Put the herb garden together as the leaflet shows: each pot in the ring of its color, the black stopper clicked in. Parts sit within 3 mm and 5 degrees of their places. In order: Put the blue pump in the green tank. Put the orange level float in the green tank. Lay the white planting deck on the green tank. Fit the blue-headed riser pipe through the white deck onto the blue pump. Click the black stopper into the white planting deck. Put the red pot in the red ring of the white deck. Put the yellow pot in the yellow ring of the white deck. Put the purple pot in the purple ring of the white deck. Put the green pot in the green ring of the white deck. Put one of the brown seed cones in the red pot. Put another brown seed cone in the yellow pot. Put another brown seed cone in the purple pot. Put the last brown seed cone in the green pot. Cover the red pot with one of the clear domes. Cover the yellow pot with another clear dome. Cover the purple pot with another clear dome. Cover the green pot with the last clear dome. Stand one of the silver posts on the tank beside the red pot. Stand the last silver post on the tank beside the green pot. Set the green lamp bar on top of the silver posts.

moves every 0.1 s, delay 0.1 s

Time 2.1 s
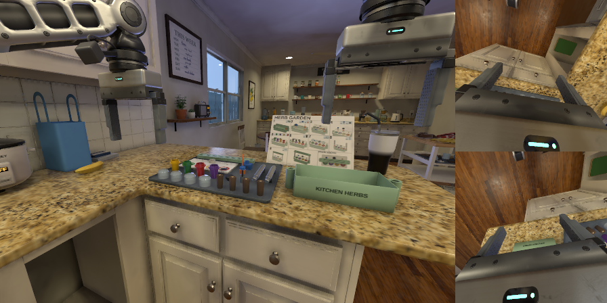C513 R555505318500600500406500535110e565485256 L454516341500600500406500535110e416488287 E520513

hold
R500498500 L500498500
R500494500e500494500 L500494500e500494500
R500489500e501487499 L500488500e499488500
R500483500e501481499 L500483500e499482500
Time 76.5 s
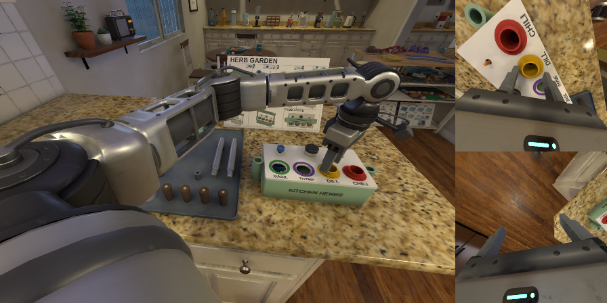C540 R617528230500600500431500572110e599494164 L568582335500600500421500438049e497536338 E546540

L448495507
L446501507e449501512
Re501501500 L445505507e446501509
L445506507e445502504
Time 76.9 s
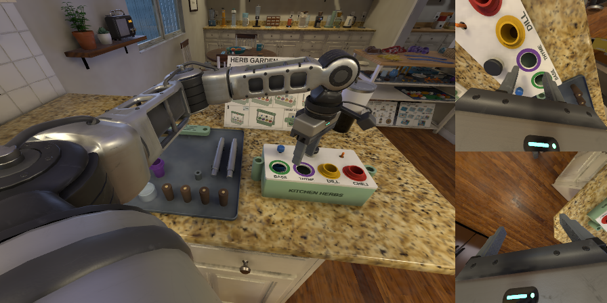C540 R617528230500600500431500572110e599494163 L548580337500600501421500438049e477537344 E546540

L445507506e445501500
L446506506
L446506506
L446505507499500501503
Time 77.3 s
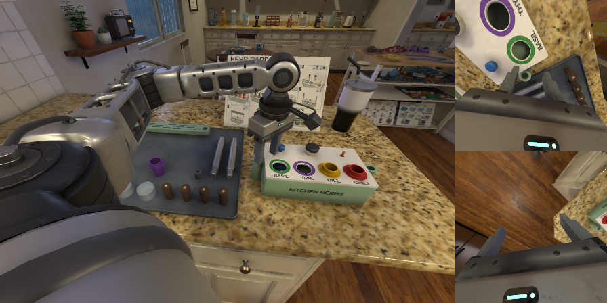C540 R617527230500600500431500572110e599494164 L524581340500600500421500438049e452535345 E546540

L446506507
L446506507500500500500
L446505507
L446505506
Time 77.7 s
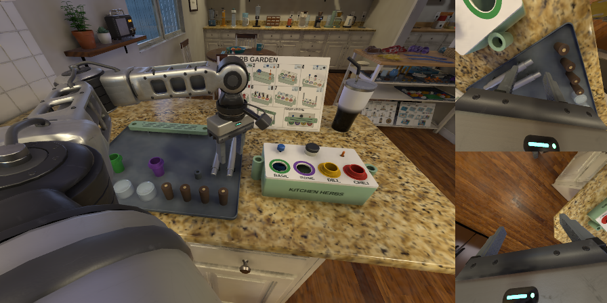C540 R617527230500600500431500572110e599494164 L500583343500600500421500438052e429534337 E546540

L447506506
L447506507
L446506507
L446506507
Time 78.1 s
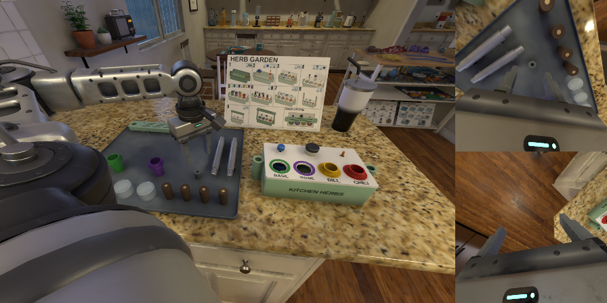C540 R617527230500600500431500572110e599494164 L477585346500600500421500438052e409530321 E546540

L447506506
L449505506
L458504506
L469503504
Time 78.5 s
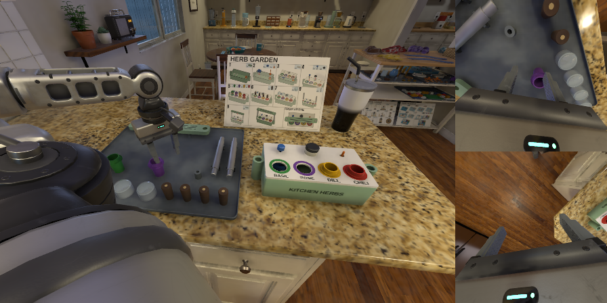C540 R617527230500600500431500572110e599494164 L454588349500600500421500438052e398524304 E546540

L483502502
hold
hold
hold
